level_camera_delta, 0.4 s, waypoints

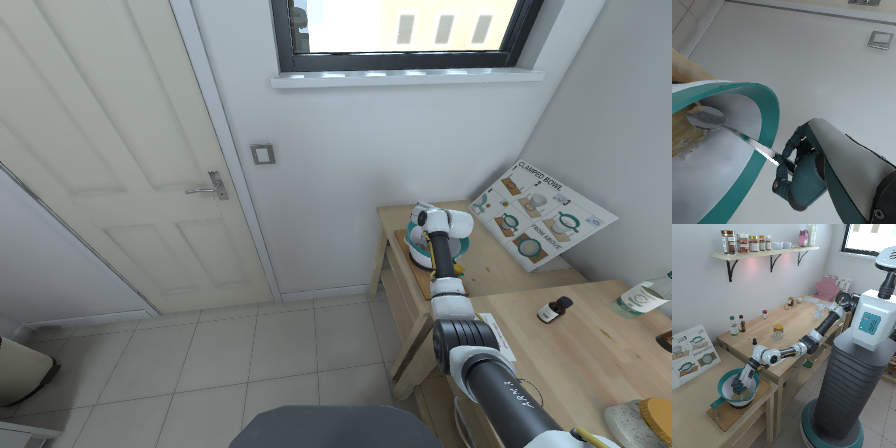R 336 534 642, 52 48 70, -85 18 50, 4, tips 17 32 107, 18 59 108, 7 44 65, -10 42 57, -22 41 52. Base. Head 0 41. Camera 719, 0 66 75, 100 0 0

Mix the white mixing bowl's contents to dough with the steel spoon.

R555499529500500500496t499502499i501494497m500500500r501499500l501499501 B500500500 E497500
